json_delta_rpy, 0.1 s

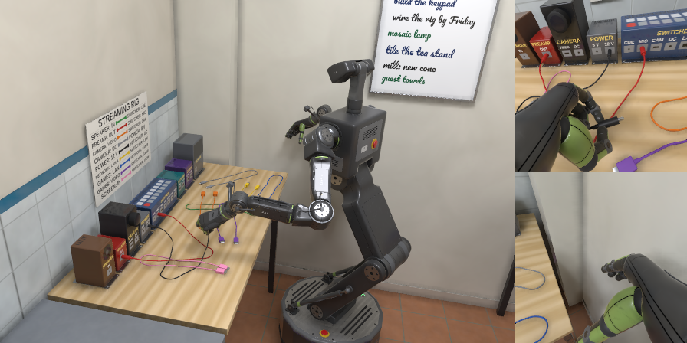R 467 -214 981, 13 46 -88, 95 -30 -2, 96, tips 15 -12 123, 21 106 124, 4 106 125, -13 107 122, -28 104 102. L 260 609 871, 35 -29 -89, -62 -79 1, 0, tips 18 -35 106, 19 -56 108, 7 -44 63, -10 -42 56, -22 -42 51. Base. Camera -856 1654 1826, 58 -70 -42, -75 -66 4

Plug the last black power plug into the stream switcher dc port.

{"left": {"position": {"x": 13.6, "y": -4.1, "z": 1.8}, "rotation": {"roll": 0.1, "pitch": 0.2, "yaw": 3.9}}}
